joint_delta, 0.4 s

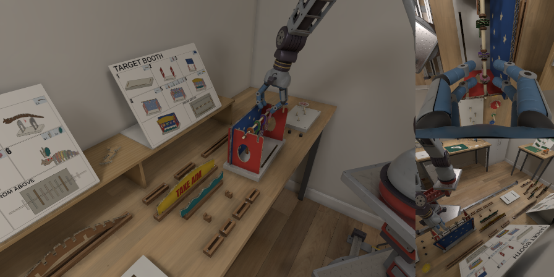R joints 82 32 112 17 32 -48, 350 -518 986, 17 -6 -98, 66 -74 15, 30, tips 18 -23 147, 18 23 147, -18 23 146, -18 -23 146. Torso joints 495. Base. Camera 783 239 1387, -20 -81 -55, -97 25 -2

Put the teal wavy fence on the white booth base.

R418457565479468604487t500507499i500493499m500493499r500506499 B500500500
